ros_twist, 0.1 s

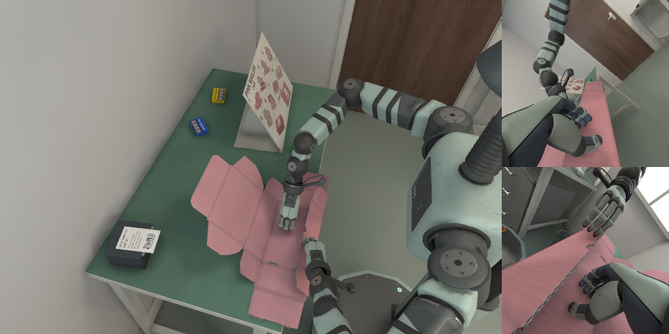R 427 -46 796, -1 -5 -100, 0 100 -5, 27, tips 13 20 104, 19 61 105, 4 58 105, -10 59 103. L 335 69 833, 12 -38 -92, -26 88 -40, 26, tips 13 -20 104, 17 -58 105, 3 -60 105, -12 -67 105. Base. Camera 368 614 1830, 19 -62 -76, -96 -28 0

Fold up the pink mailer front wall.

right_twist: {linear: {x: -0.007, y: 0.002, z: 0.004}, angular: {x: 0.00, y: 0.00, z: 0.00}}
right_gripper: {position: 0.033}
right_thumb: {thumb_x: 0.000, thumb_y: 0.000, thumb_z: 0.000}
right_index: {index_x: 0.000, index_y: 0.000, index_z: 0.000}
right_middle: {middle_x: 0.000, middle_y: 0.000, middle_z: 0.000}
right_ring: {ring_x: 0.000, ring_y: 0.000, ring_z: 0.000}
left_twist: {linear: {x: -0.158, y: 0.088, z: -0.010}, angular: {x: -0.61, y: -0.20, z: 0.00}}
left_gripper: {position: 0.026}
left_thumb: {thumb_x: 0.000, thumb_y: 0.000, thumb_z: 0.000}
left_index: {index_x: 0.000, index_y: 0.000, index_z: 0.000}
left_middle: {middle_x: 0.000, middle_y: 0.000, middle_z: 0.000}
left_ring: {ring_x: 0.000, ring_y: 0.000, ring_z: 0.000}
cmd_vel: {linear: {x: 0.000, y: 0.000}, angular: {z: 0.00}}
